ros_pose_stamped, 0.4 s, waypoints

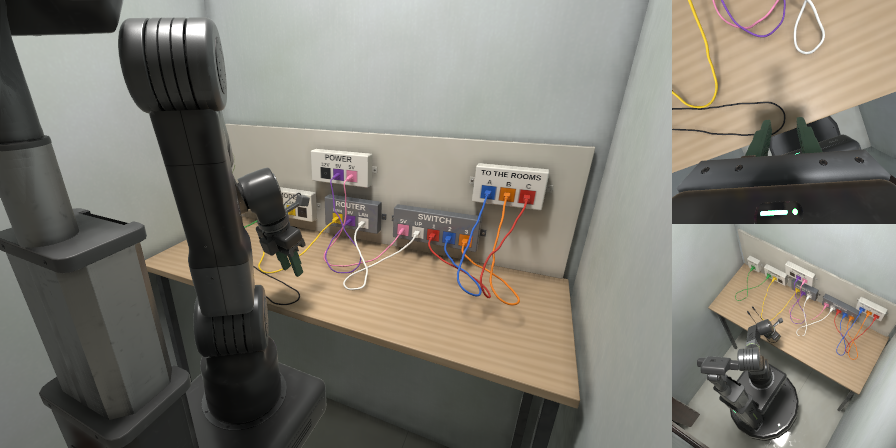R 305 40 103, 27 -8 -96, -27 -96 0, 36. Base. Camera -345 -433 555, 81 43 -39, 46 -89 -2
pose: {position: {x: 0.3053, y: 0.0403, z: 0.1027}, orientation: {x: 0.981, y: -0.132, z: 0.143, w: 0.020}}
gripper: {position: 0.0358}
base: {forward: 0.0000, left: 0.0000, turn_left: 0.000}

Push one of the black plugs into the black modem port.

pose: {position: {x: 0.3628, y: 0.1036, z: 0.1008}, orientation: {x: 0.984, y: 0.058, z: 0.166, w: -0.009}}
gripper: {position: 0.0298}
base: {forward: 0.0001, left: 0.0000, turn_left: 0.000}
